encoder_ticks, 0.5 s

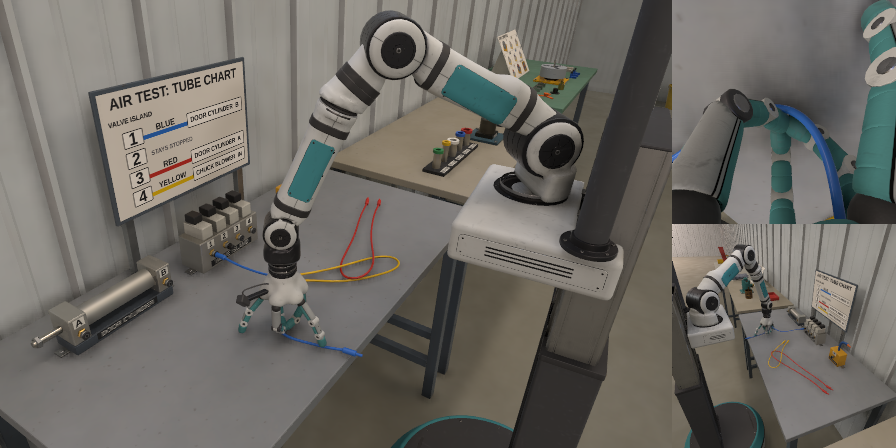R joints -33 54 102 3 24 109, 480 280 11, -2 1 -100, 21 -98 -1, 0, tips 0 -5 135, 90 -29 145, 6 3 136, -6 3 136, -93 -25 143. Torso joints 837. Base. Camera -3 1024 771, 38 -78 -49, -89 -46 3
1672,2667,3210,2080,2323,3283,0,0,-5,135,90,-29,145,6,3,136,-6,3,136,-93,-25,143,837,0,0,2048

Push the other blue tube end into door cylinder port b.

1667,2648,3228,2056,2313,3315,0,0,-5,133,111,-37,130,3,4,133,-3,4,133,-110,-36,132,837,0,0,2048
